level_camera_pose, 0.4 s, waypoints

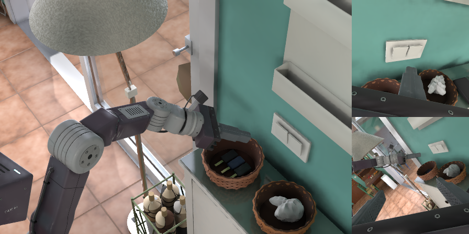R 120 1001 441, -15 26 96, 91 41 3, 110. L 136 1102 891, 87 49 9, 11 -1 -99, 0. Camera 2360, -3 75 66, 100 4 0
R530750360485526596591541503110 L534775473587549509511499401000

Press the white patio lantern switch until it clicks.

R530750360485525596591541504110 L542779475586550512514500401000
